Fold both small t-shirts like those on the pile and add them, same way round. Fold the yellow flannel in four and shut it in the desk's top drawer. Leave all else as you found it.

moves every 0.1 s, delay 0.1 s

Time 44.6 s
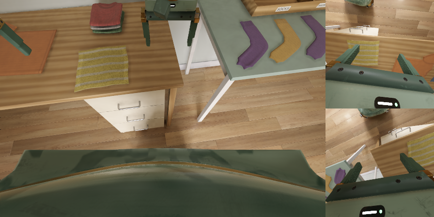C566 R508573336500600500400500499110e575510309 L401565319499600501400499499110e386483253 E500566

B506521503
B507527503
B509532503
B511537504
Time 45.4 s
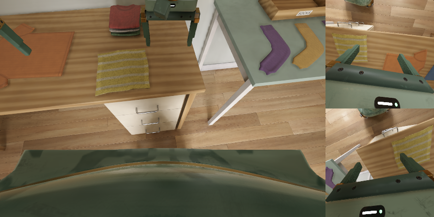C566 R508573336500600500400500499110e575510309 L401565319499600501400499499110e386483253 E500566

B517557506
B517561507
B518564507
B519565507
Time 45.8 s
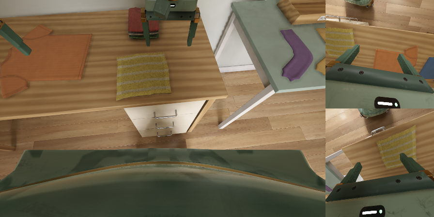C566 R508573336500600500400500499110e571510310 L401565319499600501400499499110e383483253 E500566

B519567508
B519567508
B520569508
B520569508
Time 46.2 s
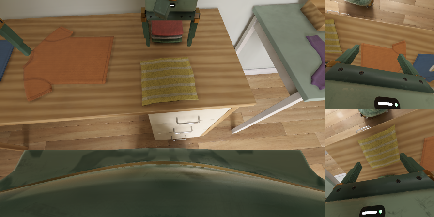C566 R508573336500600500400500499110e575510309 L401565319499600501400499499110e386483252 E500566

B519567508
B519567508
B519566507
B518563507
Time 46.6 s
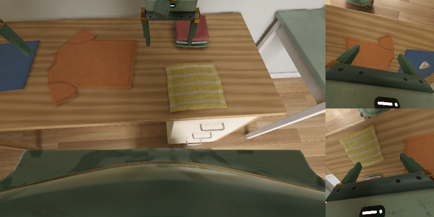C566 R508573336500600500400500499110e575510309 L401565319499600501400499499110e386483253 E500566

B517560507
B517557507
B516554506
B514550506
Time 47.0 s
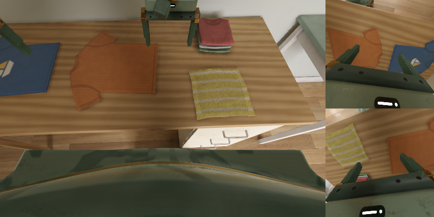C566 R508573336500600500400500499110e576510309 L401566319500600501400500499110e387483253 E500566

B513546505
B512542505
B511537504
B509532504
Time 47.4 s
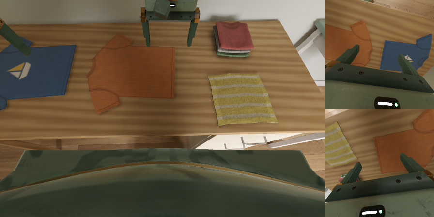C566 R508573336500600500400500499110e576510309 L401566319500600501400500499110e387483253 E500566

B508526503
B506520502
B504514501
B502509501
